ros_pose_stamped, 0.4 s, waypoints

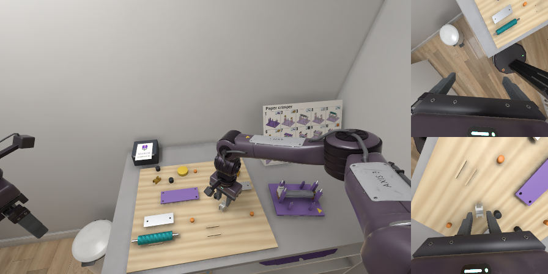R 514 -230 71, 0 0 -100, 85 52 0, 32. L 454 272 350, 0 0 -100, -71 -70 1, 110. Base. Camera 139 -26 742, 73 -25 -64, -32 -95 0
right_pose: {position: {x: 0.5144, y: -0.2303, z: 0.0706}, orientation: {x: -0.488, y: -0.873, z: -0.002, w: 0.000}}
right_gripper: {position: 0.0317}
left_pose: {position: {x: 0.4543, y: 0.2723, z: 0.3500}, orientation: {x: 0.922, y: -0.388, z: -0.002, w: 0.003}}
left_gripper: {position: 0.1100}
base: {forward: 0.0000, left: 0.0000, turn_left: 0.000}

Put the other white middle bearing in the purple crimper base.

right_pose: {position: {x: 0.5144, y: -0.2321, z: 0.0381}, orientation: {x: -0.485, y: -0.874, z: -0.002, w: 0.000}}
left_pose: {position: {x: 0.4535, y: 0.2713, z: 0.3506}, orientation: {x: 0.922, y: -0.388, z: -0.001, w: 0.002}}
base: {forward: 0.0000, left: -0.0001, turn_left: 0.000}
